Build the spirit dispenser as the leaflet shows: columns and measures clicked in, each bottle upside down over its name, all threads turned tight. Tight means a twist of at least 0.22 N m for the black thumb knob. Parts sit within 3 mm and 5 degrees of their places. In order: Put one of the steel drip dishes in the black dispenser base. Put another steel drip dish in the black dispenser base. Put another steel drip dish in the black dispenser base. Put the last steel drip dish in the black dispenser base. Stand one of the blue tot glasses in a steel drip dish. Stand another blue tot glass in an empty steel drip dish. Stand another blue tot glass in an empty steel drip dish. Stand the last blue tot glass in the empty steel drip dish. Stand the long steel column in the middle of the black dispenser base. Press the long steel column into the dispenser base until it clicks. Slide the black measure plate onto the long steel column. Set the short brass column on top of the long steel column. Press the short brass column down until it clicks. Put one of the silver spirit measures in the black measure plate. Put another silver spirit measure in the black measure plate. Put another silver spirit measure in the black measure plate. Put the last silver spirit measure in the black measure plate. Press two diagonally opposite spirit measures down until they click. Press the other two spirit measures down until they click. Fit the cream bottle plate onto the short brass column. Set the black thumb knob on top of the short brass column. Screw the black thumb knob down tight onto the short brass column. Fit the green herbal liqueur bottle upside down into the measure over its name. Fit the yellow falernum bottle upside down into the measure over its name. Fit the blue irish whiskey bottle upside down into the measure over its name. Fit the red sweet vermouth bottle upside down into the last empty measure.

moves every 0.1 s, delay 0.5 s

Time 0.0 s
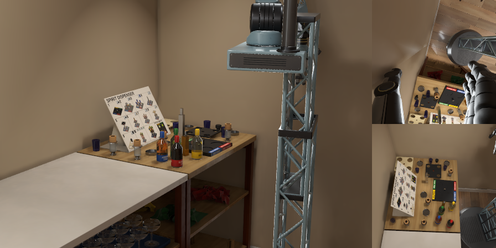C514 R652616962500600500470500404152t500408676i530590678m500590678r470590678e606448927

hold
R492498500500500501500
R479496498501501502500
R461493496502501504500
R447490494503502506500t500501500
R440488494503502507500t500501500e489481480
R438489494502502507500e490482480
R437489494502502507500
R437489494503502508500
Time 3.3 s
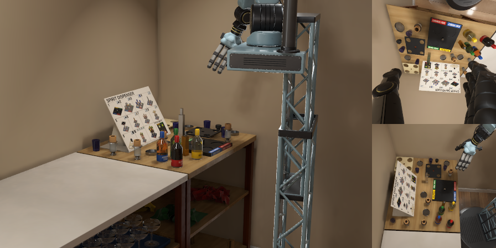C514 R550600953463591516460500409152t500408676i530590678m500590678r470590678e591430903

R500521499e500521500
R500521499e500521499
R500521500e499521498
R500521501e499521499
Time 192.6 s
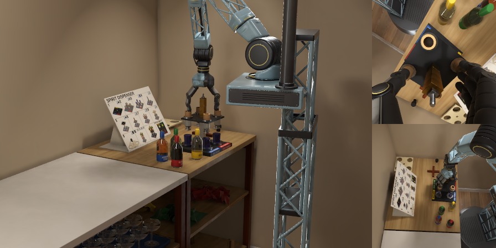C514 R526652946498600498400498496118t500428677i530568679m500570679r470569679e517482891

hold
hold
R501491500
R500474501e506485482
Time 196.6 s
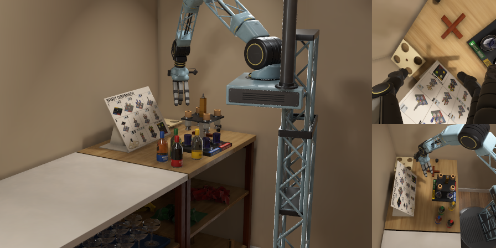C514 R492650999493597525527526407124t500423677i530623659m500571679r470618662e523497917

R471522552513459485500t500499500e489556518
R473525549514460485500e491558516
R478533539513462485500e491559512
R485539527512467486500e490556508
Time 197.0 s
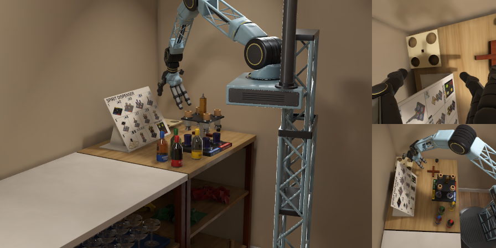C514 R478660999490593535583528451128t500423676i530625657m500575678r470618663e517521929

R491544514508480492500e489551502
R496545506e489547498
R498537501502499500500e490537495
R499526499e493525496
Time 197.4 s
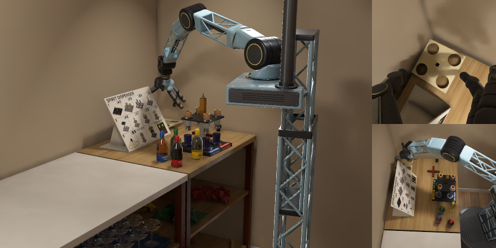C514 R468668999487589543599513502129t500422676i530625657m500575678r470619662e514539935

R500513499e495511497
hold
hold
hold
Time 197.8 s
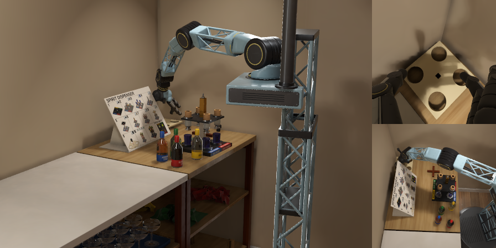C514 R465686999486587547596501527129t500422676i530625657m500575678r470619662e510561937

hold
hold
R502505500495501499500
R503511499490501498500
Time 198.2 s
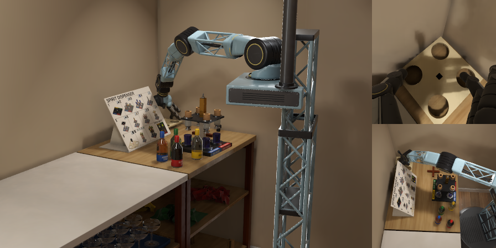C514 R465691999486587548596501527129t500422676i530625657m500575678r470619662e508568936

R504518499492501498500e504532502
R503520499e499528498
R500517497e498519498
R500511499500500500500e501511498
R500505501r500506495e501507500
Rr500506494
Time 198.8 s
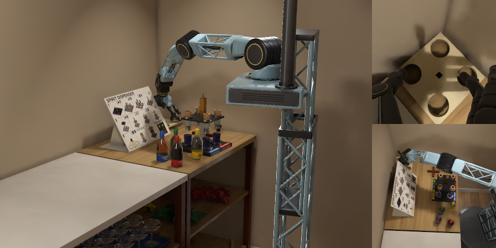C514 R466694999488591541597502525129t500422676i530625657m500575678r470619662e510573937

Rr500506494
Rr500504496
Rt500502500m500498500r500503497
Rt500506500m500495500
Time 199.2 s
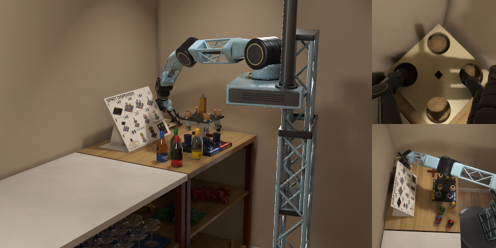C514 R466700999488591539597501525129t500422676i530625657m500575678r470620661e510582936

Rt500509500m500492500
Rt500511500m500490500r500503497
Rt500509500m500489500
Rt500507500m500501500
Rt500505500m500503500
Rt500506500
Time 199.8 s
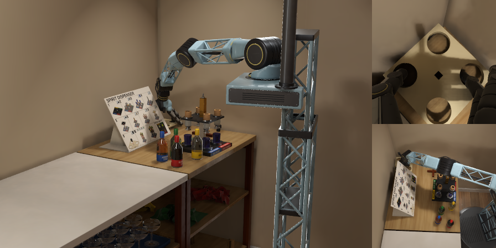C514 R466700999488591539597502525124t500425676i530625657m500572678r470622660e510582937

Rt500507500
Rt500508500
Rt500507500
Rt500506500
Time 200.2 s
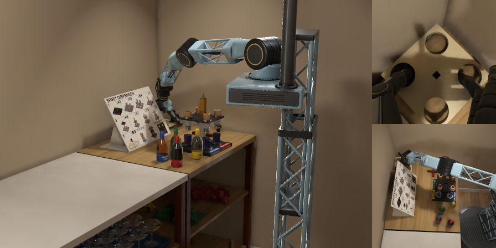C514 R466700999488591540597502525107t500434676i530625657m500564678r470621660e510582937

hold
Rt500495501i500499501m500494501
Rt500504501i500495504m500479501r500501499
Rt500516499i500493506m500461498r500498502
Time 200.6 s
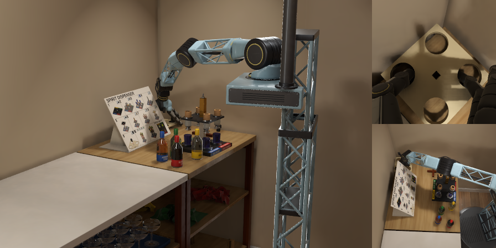C514 R466700999488591540597502525103t500442676i530625657m500568678r470621660e510582937

Rt500527496i500493506m500452493r500494505
Rt500528496i500492506r500493506
Rt500531494i500492506m500455491r500492506
R500497500t500532494i500492506r500493505
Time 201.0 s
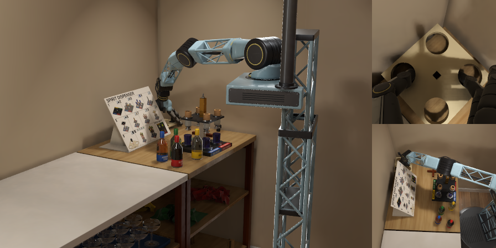C514 R466700999488591540597502525100t500443676i530625657m500567678r470621660e510582937

R500493500i500492505r500493505
R500491500t500531495i500492505
R500493500
R500495500i500492505r500493505
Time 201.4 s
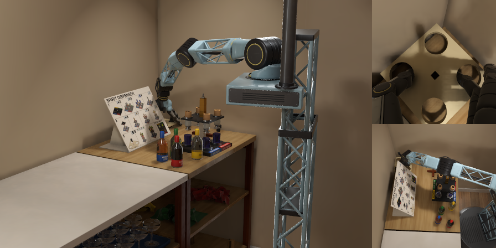C514 R466700999488591540597501525089t500444676i530616664m500557678r470616665e510582936

hold
hold
Rt500531495i500492505
hold
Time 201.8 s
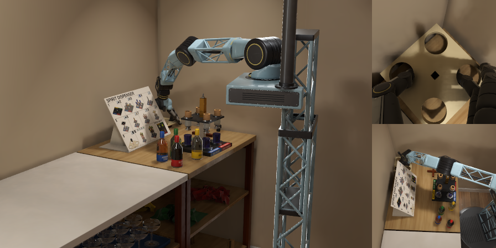C514 R466698999488591539597502525089t500444676i530611668m500557678r470615666e510580936

hold
R500485500
R500471500
R499457500
R500455499
R500452500
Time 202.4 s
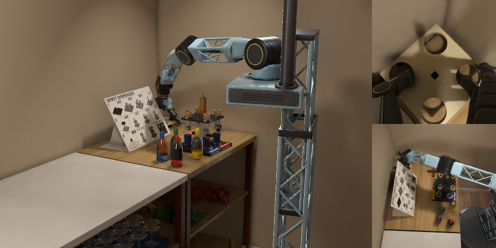C514 R466698999488591539597502525089t500444676i530609669m500557678r470614666e510579936

R501452500
R500451500
R499452500
R500452500e501468495
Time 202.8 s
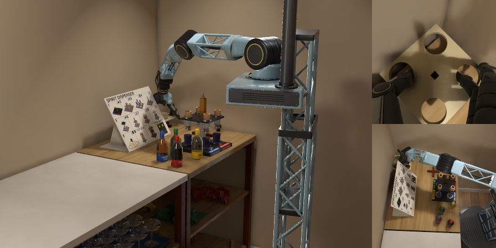C514 R466688999488591540597502525089t500444676i530609669m500556678r470614666e508570935

R501452500e503468495
R502451499
R503451495
R507449487
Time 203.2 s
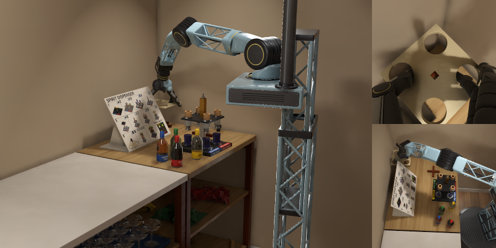C514 R466668999488591540597502525089t500444676i530609669m500556678r470614666e506555932

R511450477
R518457465e492449464
R523468456499501500500e487454457
R526480453495513503500
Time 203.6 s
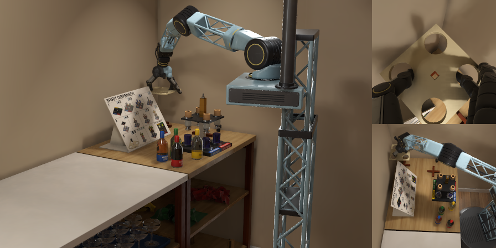C514 R466648999488591540597502525089t500444676i530609669m500556678r470614666e507541929

R527489453489526507500
R528497454486536509500
R527500453484541509500
R526500452484543508500
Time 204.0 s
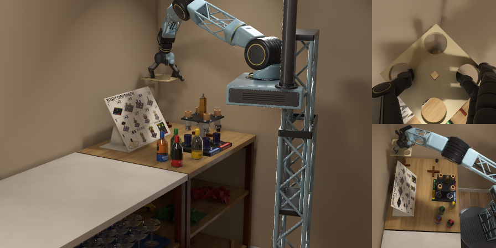C514 R471629999487591540597502526089t500444676i530609669m500556678r470614666e505521919

R526500452485543506500
R527500453485543504500
R526500453486544502500
R527500453486544500500
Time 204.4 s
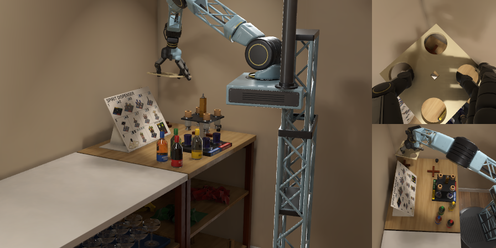C514 R483624999490595530598514486089t500444676i530609669m500556678r470614666e501507902

R526501453487544499500
R527501453487544497500i500492505
R527501453488544495500
R527501453488544493500
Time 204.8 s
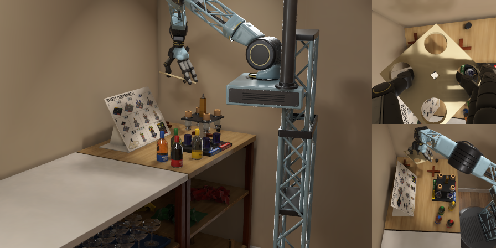C514 R494624999494599514569514429089t500444676i530609669m500556678r470614666e497504893

R527501453489544492500e490505486
R528501450490542490500e495499486
R530502446490540489500
R529505448491540487500
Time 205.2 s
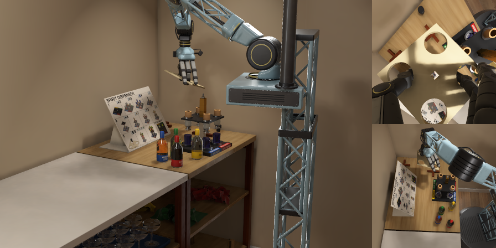C514 R503624990498600500521500402088t500444676i530607670m500556679r470614666e493504886

R526508453491541485500
R520511466491540484500
R514512478492537484500
R508512488494528486500
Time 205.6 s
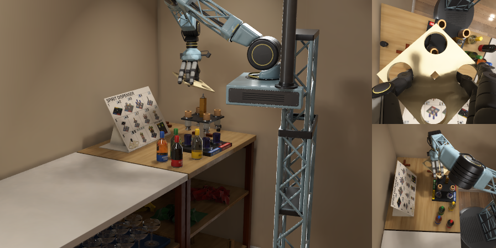C514 R516624967504598482453486413088t500444676i530607671m500556679r470614666e489505877

R503509495496518490500
R501504499498509495500
R501501500
hold
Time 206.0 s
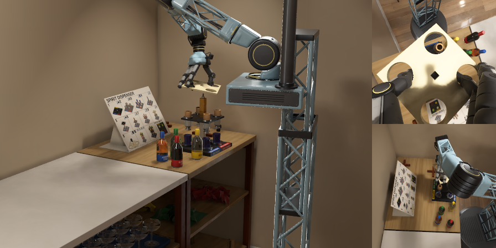C514 R525627950507595469415490449088t500444676i530607671m500556679r470614666e484511874

hold
hold
hold
R499502501498501502500
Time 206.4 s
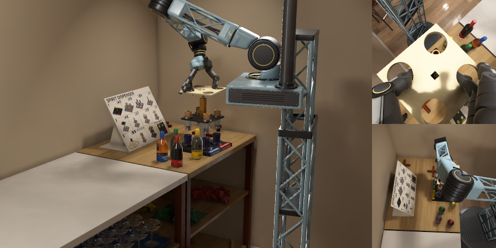C514 R527631947510591460403501477088t500444676i530607671m500556679r470614666e480521876

R498505501497501504500
R499509501
R500511500
R500512499
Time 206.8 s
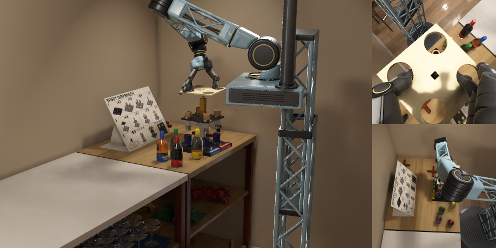C514 R527631947510591460403501477088t500444676i530607671m500556679r470614666e480521877

R500511500
R501509500
R500508500
R500505499
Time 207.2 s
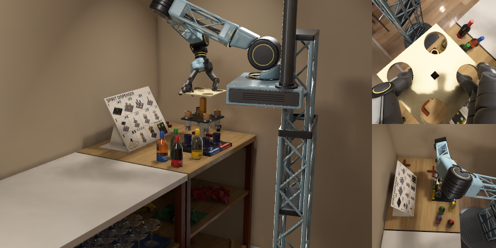C514 R527634947507590458402497478088t500444676i530607671m500556679r470614666e481521880

R500504500
hold
hold
hold
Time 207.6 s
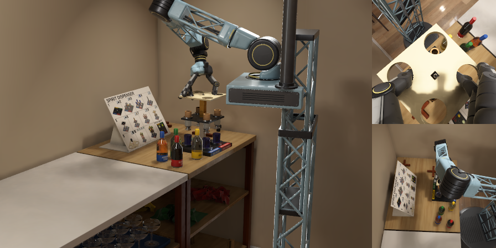C514 R526638947507590458402497478088t500444676i530607671m500556679r470614666e480524882

hold
R501500500
R500501500
R500499500
hold
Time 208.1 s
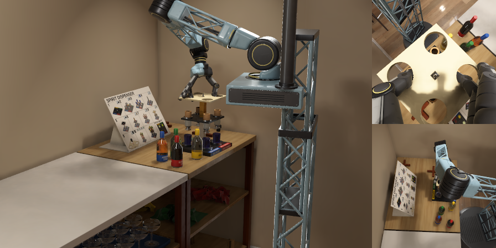C514 R526640947507590458402497478088t500444676i530607671m500556678r470614666e480525882

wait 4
Rt500529496i500496503m500459492r500495503
Rt500514499i500498501m500480498r500497502
Rt500499500i500499500m500500501r500501500
Ri500502499m500501500r500498501
Ri500499500r500499501
Rt500500501r500499501
R501498500t500499500i500497501m500501500r500501499
R501488500t500496500i500504497m500505500
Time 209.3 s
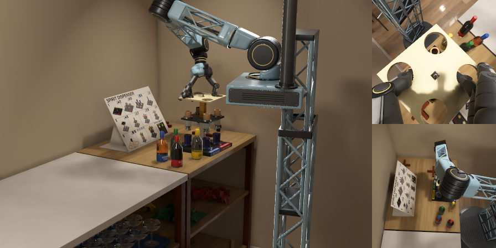C514 R526640947507590458402497478088t500444676i530607671m500556679r470614666e480525882

R501477500t500490500i500514490m500509500r500505496
R500473499t500487500i500514490m500513499r500507495
R500477499t500491500i500518486m500508499r500505496
R499487500t500496500i500516488m500502500r500506495
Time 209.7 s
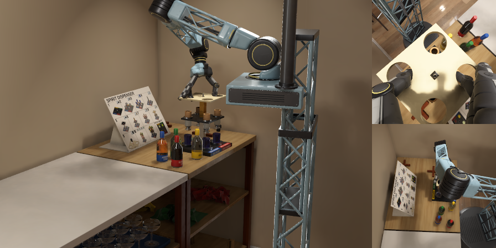C514 R526639947507590458402497478094t500441676i530605672m500559679r470615666e480525882

R500495500m500498500r500506495
Ri500508493m500497500
Ri500505496r500503497
Ri500504496
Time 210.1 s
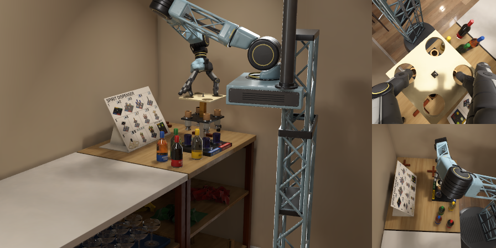C514 R527632947506591458402497478110t500434676i530609670m500567679r470617664e481520880

hold
Rr500503497
Ri500505496
R500498500t500501500i500504497m500499500r500503497
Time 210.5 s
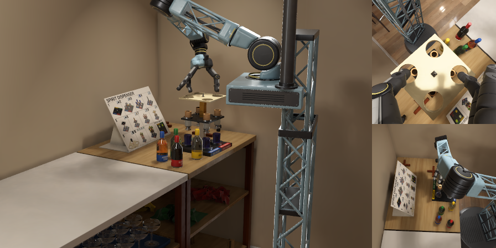C514 R526628947507590458402497478115t500430676i530621660m500569678r470623658e482518879

R500486502502501500500t500505500m500495500
R502473506506502499500t500508500m500492500
R507467520511504499500t500511500m500489500
R511473536514506499500t500509500m500488500
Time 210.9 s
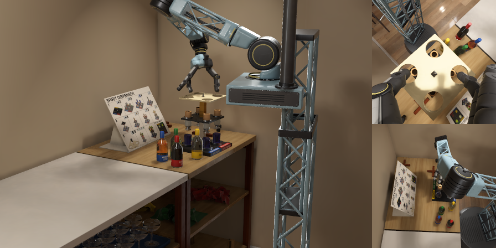C514 R526628947507590458402497478115t500430676i530621660m500568678r470622660e482518879

R514494549514506499500t500507500m500488500
R516517554512505499500t500505500m500488500
R516531554510504500500t500506500m500488500
R516536553510503500500t500507500m500488500
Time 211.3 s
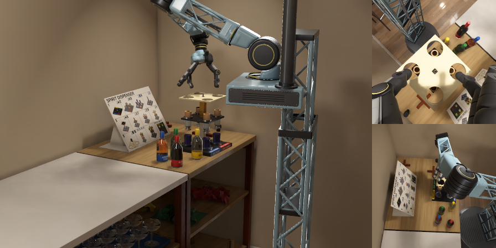C514 R527621949507593463402499480104t500435676i530624658m500563678r470621660e483515876

R517537552510503500500t500508500m500490500
R516537551510503500500t500509500m500495500
R516537552511504501500t500510500m500497500
R516538552511504501500t500511500m500498500e509531535
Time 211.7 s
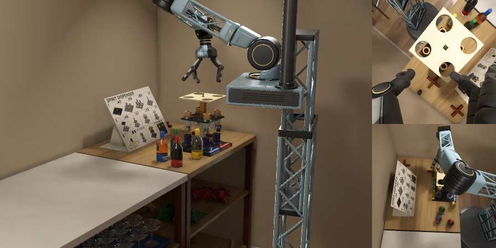C514 R534623972505598481401503489080t500443676i530623658m500547678r470621661e485518886

R516538551510504501500t500503499i500501499m500493499e511531534
R516539551510503501500t500511498i500498501m500480495r500501499e513531533
R515541549511503502500t500502500i500501498m500501500r500504496e514533532
R514545545511503502500t500503500m500501500r500504496e513533528
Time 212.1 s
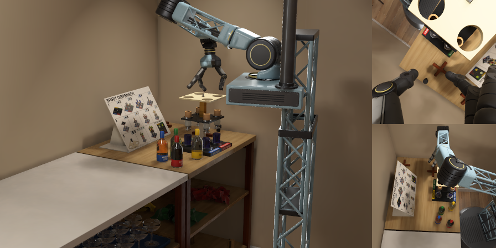C514 R541638994505600493400504495062t500452676i530623658m500538678r470621661e488530902

R512550538511504502500i500505496m500511503
R510555532511504502500m500505501r500503497
R508555522511504502500
R505550513510503501500i500504496r500503497
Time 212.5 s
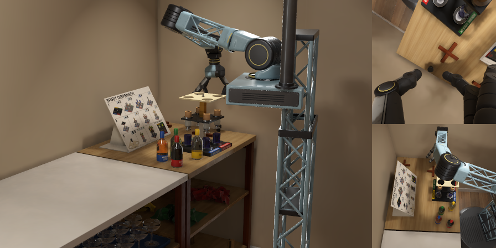C514 R546651999504600504400504501043t500460675i530620661m500527676r470620661e492540913

R502539505508502501500m500501500r500503497
R501528501505501501500r500506494
R501515499i500504496
R500506499i500503497
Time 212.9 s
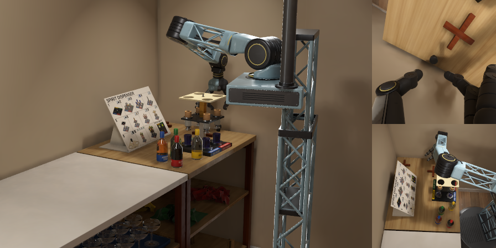C514 R552674999502598519400500508051t500461676i530622659m500536678r470619662e499558926

R499500499501500500500
hold
hold
Ri500503497
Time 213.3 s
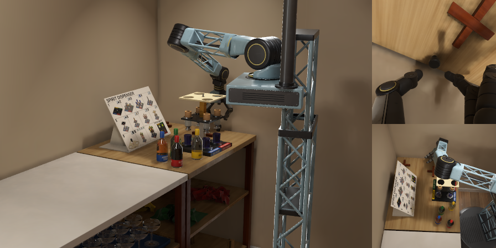C514 R552686999502596526401499510052t500461676i530621660m500536678r470618663e499563927

hold
hold
R500508500i500503497
R500517500
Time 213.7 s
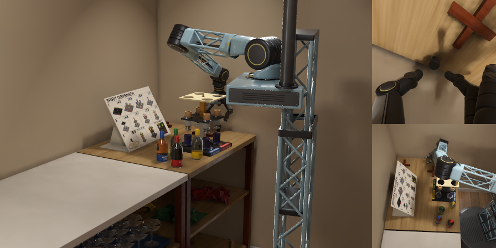C514 R552687999502596527401499510052t500461676i530619662m500536678r470619662e499564926

R500522500i500503497
R500521500i500503497e503516504
R500517500500499501500i500503497e502513503
R499512500
R500506499i500505496
R500502499i500506495
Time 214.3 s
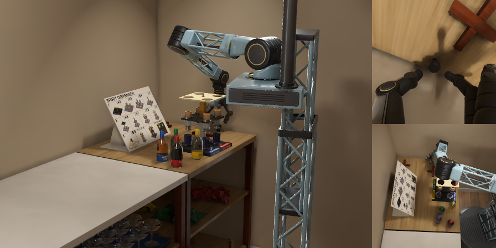C514 R552692999502596527401499510052t500461676i530618663m500536678r470619662e500568928

hold
Ri500505496
Ri500505496
Ri500505496
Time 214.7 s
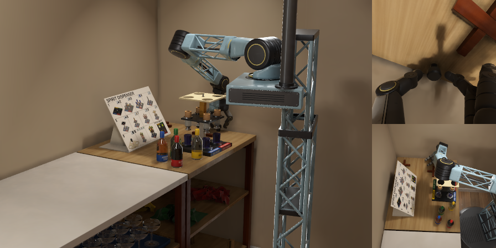C514 R552698999501596527400498509052t500461676i530616665m500536678r470619662e500572928

Rt500501500i500503497m500498500
Rt500505500m500495500
Rt500508500i500502498m500491500
Rt500511500m500489500
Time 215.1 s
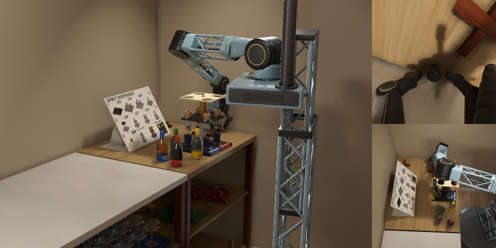C514 R552698999501596527400498509052t500461676i530620661m500536678r470619662e500572928

Rt500511500m500488500
Rt500510500m500495500
Rt500500499m500498499
Rt500502499i500497502m500493497r500504496
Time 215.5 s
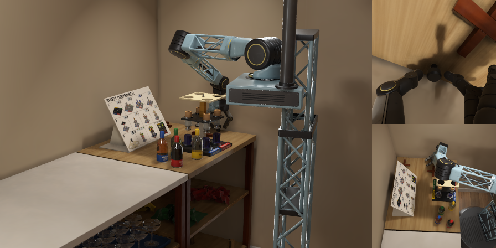C514 R552698999501596527400498509047t500463676i530624658m500534678r470619662e500572928

Rt500504498i500493506m500487496r500501500
Rt500507498i500493506m500487496r500496503
R500497500t500508498i500492506r500494505
R500486500i500492506r500492506
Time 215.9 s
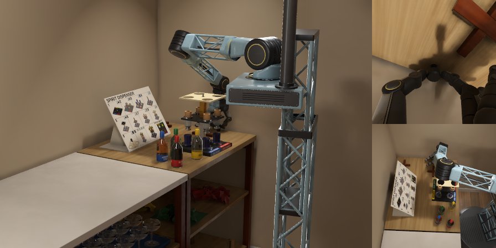C514 R552698999501596527400498509032t500471676i530625657m500527679r470619662e500572928

R500472500i500492506r500492505
R500456500i500492505r500494504
R499446500i500492505r500494504
R500441500i500492505r500493504
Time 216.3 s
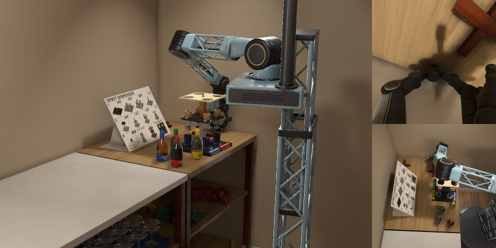C514 R552697999501596527400498509031t500470676i530617663m500524678r470616665e500571928

R500442500i500492505r500495503e495468489
R500442500i500492504
R499442499r500497501
R499441496499497499500
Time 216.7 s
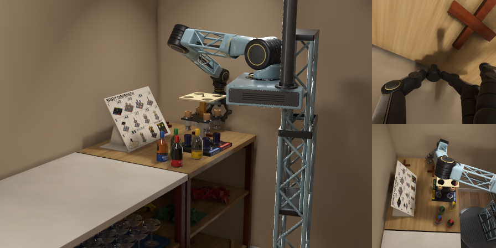C514 R552684999501596528400498509030t500470676i530609669m500524678r470608670e499564927

R497443490498491499500i500496501
R493451474496482499500r500496502
R488462458495474499500
R484474446495471499500
